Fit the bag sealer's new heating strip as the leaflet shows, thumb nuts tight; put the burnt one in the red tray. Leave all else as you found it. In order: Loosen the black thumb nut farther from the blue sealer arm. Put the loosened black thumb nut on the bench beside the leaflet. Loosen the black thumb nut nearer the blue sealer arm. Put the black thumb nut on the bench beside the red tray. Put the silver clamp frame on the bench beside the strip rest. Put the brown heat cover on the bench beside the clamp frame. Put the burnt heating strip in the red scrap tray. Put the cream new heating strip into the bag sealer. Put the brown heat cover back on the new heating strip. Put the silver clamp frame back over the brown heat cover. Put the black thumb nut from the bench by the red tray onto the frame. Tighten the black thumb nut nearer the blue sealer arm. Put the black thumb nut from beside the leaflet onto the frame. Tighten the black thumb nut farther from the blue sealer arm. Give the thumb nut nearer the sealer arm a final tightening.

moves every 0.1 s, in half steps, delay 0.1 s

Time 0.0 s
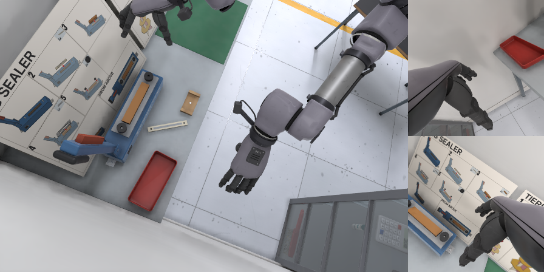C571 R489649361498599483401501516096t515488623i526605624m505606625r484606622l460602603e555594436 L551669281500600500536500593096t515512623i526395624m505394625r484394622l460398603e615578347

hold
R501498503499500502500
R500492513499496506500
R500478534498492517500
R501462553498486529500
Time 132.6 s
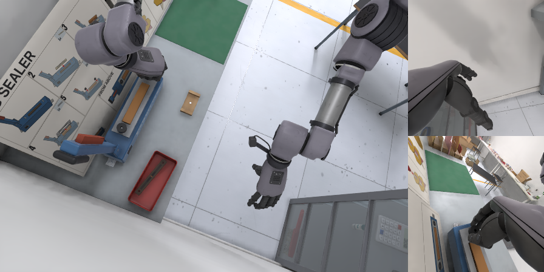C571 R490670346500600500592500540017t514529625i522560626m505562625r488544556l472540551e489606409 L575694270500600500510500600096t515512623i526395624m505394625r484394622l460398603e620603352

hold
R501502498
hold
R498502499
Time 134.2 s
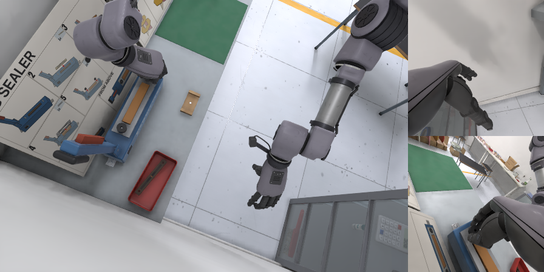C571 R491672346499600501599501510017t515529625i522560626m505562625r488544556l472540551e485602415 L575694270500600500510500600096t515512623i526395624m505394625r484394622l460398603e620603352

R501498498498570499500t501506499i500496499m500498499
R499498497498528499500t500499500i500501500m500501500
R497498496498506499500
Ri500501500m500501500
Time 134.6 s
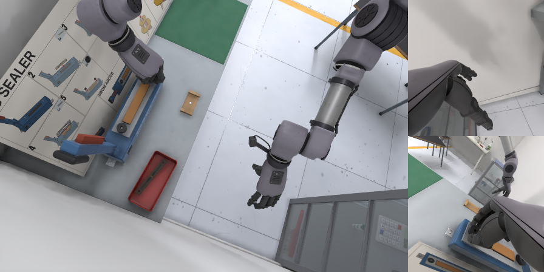C571 R491671346500600501592500460020t515527625i522561626m505563625r488544556l472540551e478593427 L575694270500600500510500600096t515512623i526395624m505394625r484394622l460398603e620603352

R498502499498496499500t500500499i500501500m500501500
R499502497500492500500t500497500i500502500m500503500
R501502498500492500500t500494500i501507499m500507500r500499503l500499502
Rt500492500i501512498m500509500r500499505l501498505
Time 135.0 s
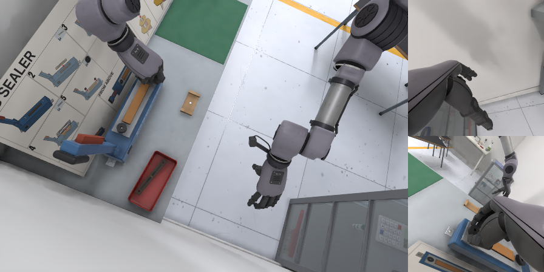C571 R491672346500600500592500462023t515526625i522564627m505565626r488544556l472540551e478594426 L575694270500600500510500600096t515512623i526395624m505394625r484394622l460398603e620603352

Rr500499505l501498506
Rt500498500i500505500m500503500r500499505l500499505
R502500501r500499504l500500504
R518498505t500501500r500498504
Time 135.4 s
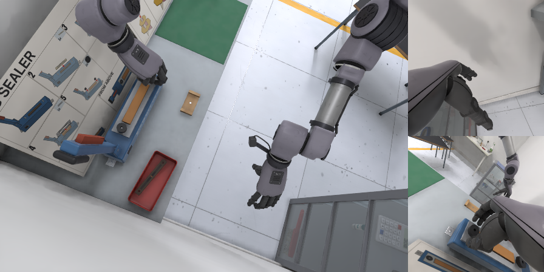C571 R491672346500600500593500464040t515519625i523575625m505573626r488542561l473538556e478594426 L575694270500600500510500600096t515512623i526395624m505394625r484394622l460398603e620603352

R536496508i500499500r500498503
R543498505r500499502
R539500498
R535500485t501506499
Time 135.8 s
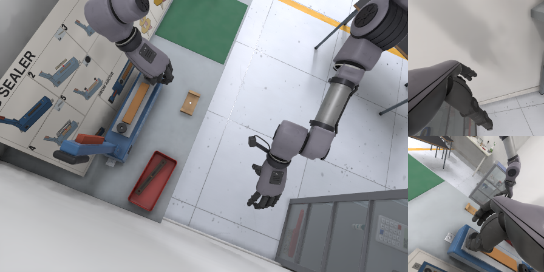C571 R496671347500600500593500463044t515515625i523574626m505574626r489540565l473538559e481596428 L575694270500600500510500600096t515512623i526395624m505394625r484394622l460398603e620603352

R529500472t500509499
R511498463t498510499
R492498460t495507499
R474500472
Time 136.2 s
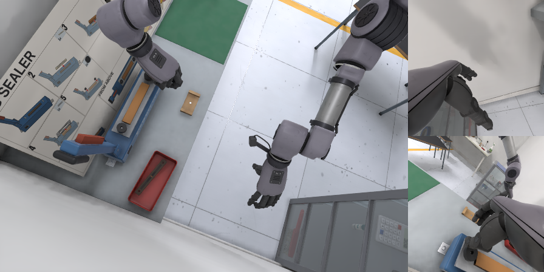C571 R501671343500600500593500463037t517522624i523574625m505574626r489540566l473538559e486601426 L575694271500600500510500600096t515512623i526395624m505394625r484394622l460398603e620603352

R466500487t498499500
R466500504t500497501
R469500515t501493501
R479502527t501492501
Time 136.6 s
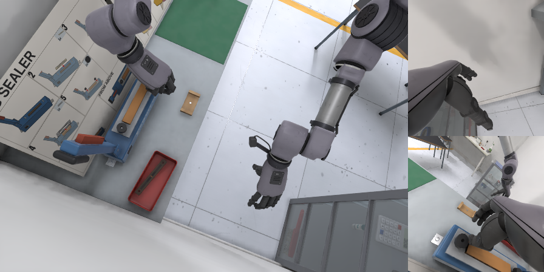C571 R496671339500600500593500463033t514526624i523574625m505574626r489540566l473538559e484601422 L575694270500600500510500600096t515512623i526395624m505394625r484394622l460398603e620603352

R490502536t503492501
R509502539t504493501
R521502532t506498501
R533502515t504501500
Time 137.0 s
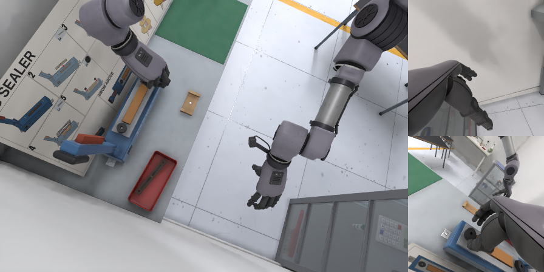C571 R493671344500600500593500464042t512517624i523574625m505574626r489540566l473538559e480596426 L575694270500600500510500600096t515512623i526395624m505394625r484394622l460398603e620603352

R534500500t502503500
R531500485t501504500
R523500474t499506499
R510500464t498508499
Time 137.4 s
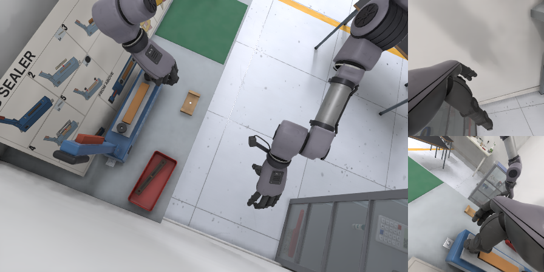C571 R499672346500600500593500463045t519514625i523574625m505574626r489540566l473538559e484598428 L575694271500600500510500600096t515512623i526395624m505394625r484394622l460398603e620603352

R494498460t495507499
R474498468t493503499
R463500485t494499500
R464500503t497497500
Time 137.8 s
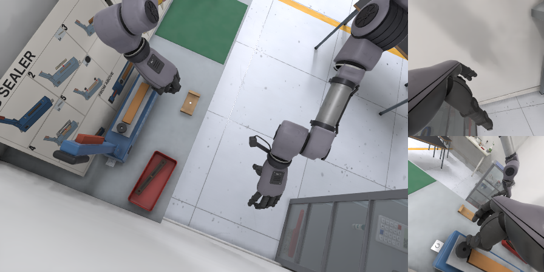C571 R499671340500600500593500463034t516524624i523574625m505574626r489540566l473538559e487602423 L575694270500600500510500600096t515512623i526395624m505394625r484394622l460398603e620603352

R468500517t498494501
R478502529t500492502
R490502536t502491502
R506502535t503492501
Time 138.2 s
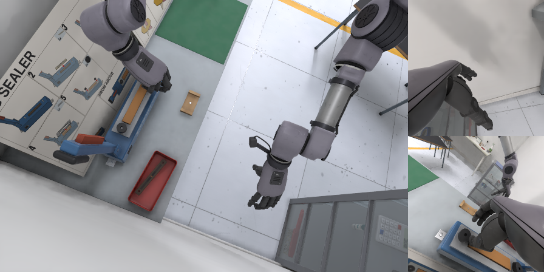C571 R493671341500600500593500464034t511525623i523574625m505574626r489540566l473538559e482598423 L575694270500600500510500600096t515512623i526395624m505394625r484394622l460398603e620603352

R521502529t505497500
R532502517t505501500
R536500501t504503500
R533500486t502506500
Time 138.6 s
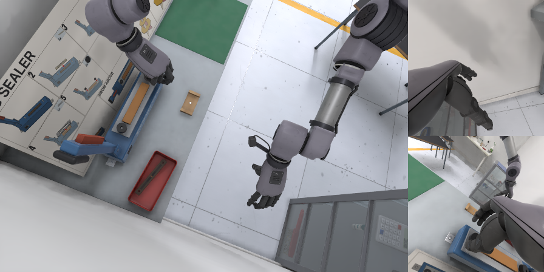C571 R495671347500600500593500464045t514514625i523574625m505574626r489540566l473538559e481596428 L575694270500600500510500600096t515512623i526395624m505394625r484394622l460398603e620603352

R524500472t500507500
R510500464t498508499
R494498460t496507499
R474498468t494504499
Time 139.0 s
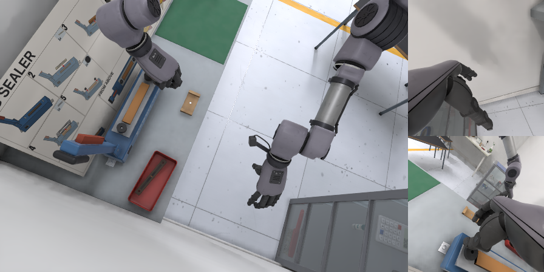C571 R501672344500600500593500463041t521518625i523574625m505574626r489540566l473538559e486601426 L575694271500600500510500600096t515512623i526395624m505394625r484394622l460398603e620603352

R464500483t494499500
R464500503t497497500
R468502517t499494501
R470502531t500494501
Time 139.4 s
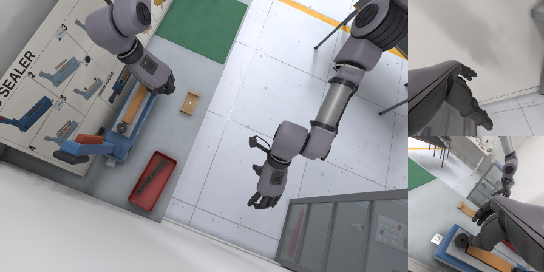C571 R496671339500600500593500463033t513526623i523574625m505574626r489540566l473538559e484601422 L575694270500600500510500600096t515512623i526395624m505394625r484394622l460398603e620603352

R471502541t502493501
R484502534t504494501
Rt503498501
Rt501500500
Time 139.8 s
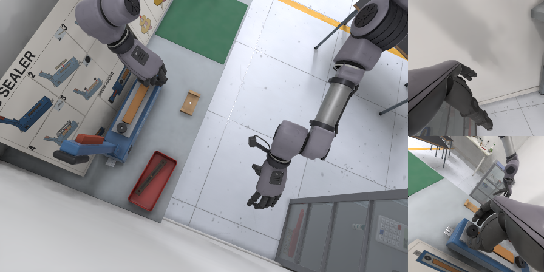C571 R491672345500600500593500464039t513520624i523574625m505574626r489540566l473538559e478594426 L575694270500600500510500600096t515512623i526395624m505394625r484394622l460398603e620603352

Rt500502500
R501500503
R517500507
R536500508
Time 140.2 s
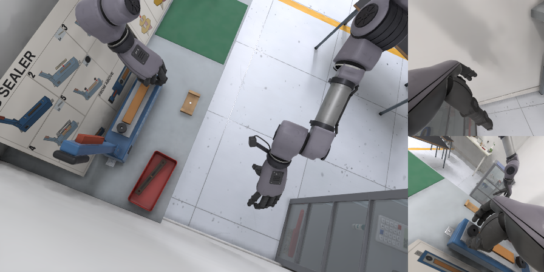C571 R491672346500600500593500464039t515520625i523574625m505574626r489540566l473538559e478594426 L575694270500600500510500600096t515512623i526395624m505394625r484394622l460398603e620603352

R543500505
R539500498
R535500485t501506499
R529500472t500508499
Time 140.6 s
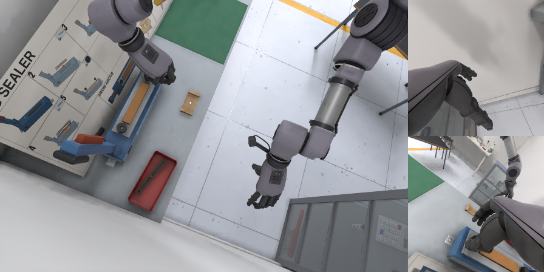C571 R497672347500600500593500463044t516514625i523574625m505574626r489540566l473538559e482597428 L575694271500600500510500600096t515512623i526395624m505394625r484394622l460398603e620603352

R511498463t498509499
R492498460t496506499
R475500471t496502500
R466500487t497499500
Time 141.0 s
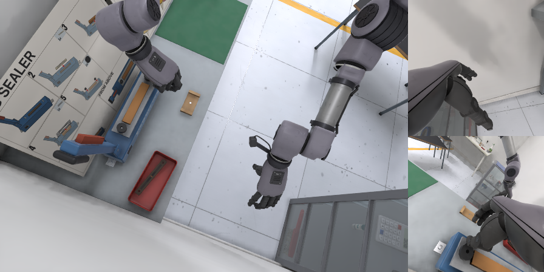C571 R501672342500600500593500463035t516523624i523574625m505574626r489540566l473538559e487602424 L575694270500600500510500600096t515512623i526395624m505394625r484394622l460398603e620603352

R464500503t500497501
R466500516t501494501
R479502527t502494501
R493502535t503493501
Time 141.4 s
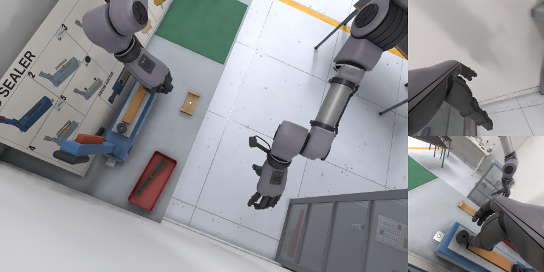C571 R494671340500600500593500464034t513525624i523574625m505574626r489540566l473538559e483600422 L575694270500600500510500600096t515512623i526395624m505394625r484394622l460398603e620603352

R510502537t504494501
R521502532t505498500
R532502517t505502500
R536500501t502503499
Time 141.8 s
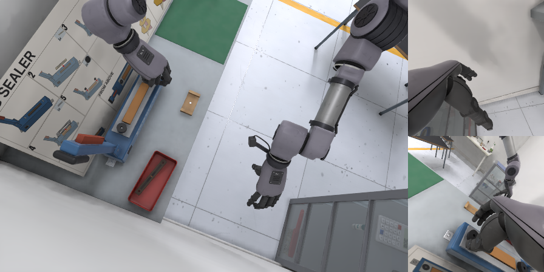C571 R494672346500600500593500464043t515515625i523574625m505574626r489540566l473538559e480596427 L575694270500600500510500600096t515512623i526395624m505394625r484394622l460398603e620603352

R534500484t501505499
R526500473t499505499
R510498464t498507499
R493498462t495506500
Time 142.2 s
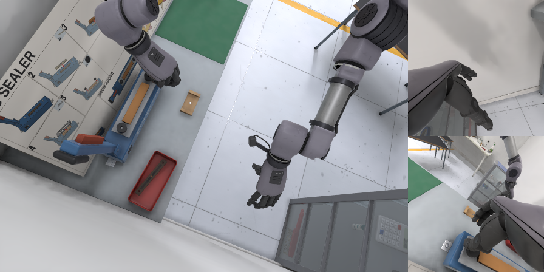C571 R500672346500600500593500463043t519516624i523574625m505574626r489540566l473538559e486600427 L575694271500600500510500600096t515512623i526395624m505394625r484394622l460398603e620603352

R473498470
R463500485t495499501
R464500503t497497500
R469502515t498494501
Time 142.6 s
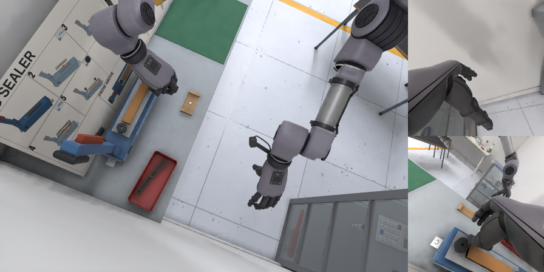C571 R498672339500600500593500463032t516526624i523574625m505574626r489540566l473538559e486602422 L575694270500600500510500600096t515512623i526395624m505394625r484394622l460398603e620603352

R478502529t500493501
R490502536t502492501
R508502536t503493501
R522502530t505497500
